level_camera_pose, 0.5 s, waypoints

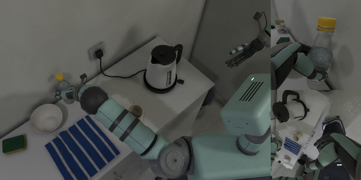R 351 755 593, -92 12 -36, 12 99 2, 53, tips 13 7 105, 18 72 105, 3 72 105. L -341 1058 641, -32 63 70, 91 -1 42, 55, tips 13 -7 104, 18 -74 105, 4 -74 105. Camera 1163, 0 86 52, 100 0 0
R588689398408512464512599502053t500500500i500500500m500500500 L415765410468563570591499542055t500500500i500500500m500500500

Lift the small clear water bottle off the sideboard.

R588689398407513466513599501053 L415765410468563570591500542037t501473496i499520499m500512499
